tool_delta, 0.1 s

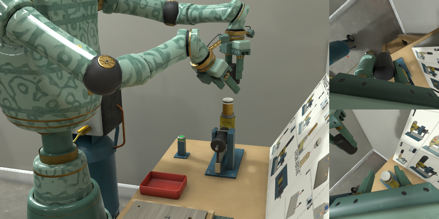R 183 306 1139, 59 71 40, 56 0 -83, 56. L 230 309 1320, -1 100 0, 47 1 -88, 46. Base. Camera 1337, -1 31 95, 100 3 0

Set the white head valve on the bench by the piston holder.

R495492510501499499500 L500500500500500500490 B500500500
